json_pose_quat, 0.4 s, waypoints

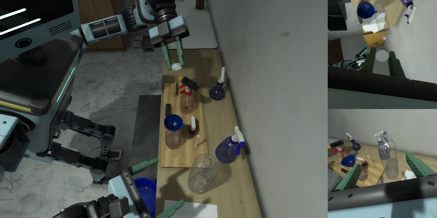R 550 -329 280, 77 52 -36, 56 -83 0, 104. L 577 -11 379, 22 -77 -61, 91 -7 41, 30. Base. Camera 571 -426 720, -6 58 -81, 100 3 -5
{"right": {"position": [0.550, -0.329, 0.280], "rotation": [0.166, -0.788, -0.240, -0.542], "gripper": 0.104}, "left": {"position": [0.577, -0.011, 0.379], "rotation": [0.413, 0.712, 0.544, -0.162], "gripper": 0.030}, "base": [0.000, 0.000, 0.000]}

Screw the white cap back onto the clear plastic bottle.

{"right": {"position": [0.550, -0.343, 0.279], "rotation": [0.153, -0.796, -0.230, -0.538]}, "left": {"position": [0.582, -0.017, 0.396], "rotation": [0.341, 0.673, 0.631, -0.178], "gripper": 0.000}}
